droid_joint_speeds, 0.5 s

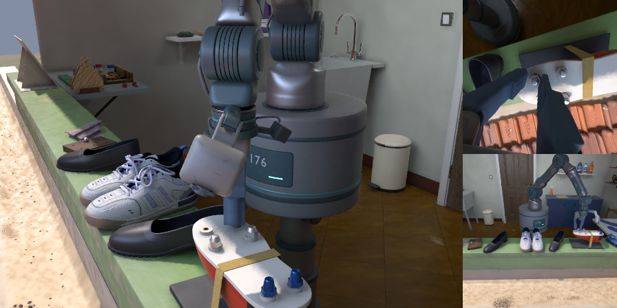R joints -21 40 101 -1 40 77, 554 203 146, 0 -1 -100, 82 57 -1, 24. Torso joints 327. Base. Camera 1060 598 470, -74 -59 -33, -62 79 -1

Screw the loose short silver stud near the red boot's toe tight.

[-0.03, -0.02, 0.05, 0.00, -0.01, -2.21, 0.74, 0.000, 0.000, 0.000, 0.000]
